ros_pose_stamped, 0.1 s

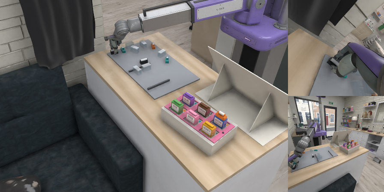R 713 -377 905, 0 1 -100, -20 -98 -1, 14, tips 16 32 122, 23 62 123, 7 60 124, -8 29 70, -16 30 61. Base. Camera 1454 959 1869, -44 -61 -65, -82 58 1
pose: {position: {x: 0.7126, y: -0.3772, z: 0.9052}, orientation: {x: -0.995, y: 0.101, z: -0.001, w: 0.003}}
gripper: {position: 0.0144}
thumb: {thumb_x: 0.0156, thumb_y: 0.0318, thumb_z: 0.1219}
index: {index_x: 0.0234, index_y: 0.0621, index_z: 0.1227}
middle: {middle_x: 0.0067, middle_y: 0.0602, middle_z: 0.1236}
ring: {ring_x: -0.0080, ring_y: 0.0290, ring_z: 0.0699}
little: {little_x: -0.0163, little_y: 0.0299, little_z: 0.0606}
base: {forward: 0.0000, left: 0.0000, turn_left: 0.000}

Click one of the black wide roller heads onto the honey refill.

pose: {position: {x: 0.7128, y: -0.3766, z: 0.9101}, orientation: {x: -0.995, y: 0.101, z: -0.001, w: 0.003}}
gripper: {position: 0.0000}
thumb: {thumb_x: 0.0162, thumb_y: 0.0455, thumb_z: 0.1171}
index: {index_x: 0.0227, index_y: 0.0563, index_z: 0.1208}
middle: {middle_x: 0.0060, middle_y: 0.0514, middle_z: 0.1198}
ring: {ring_x: -0.0080, ring_y: 0.0280, ring_z: 0.0659}
little: {little_x: -0.0163, little_y: 0.0299, little_z: 0.0586}
base: {forward: 0.0002, left: -0.0002, turn_left: 0.000}
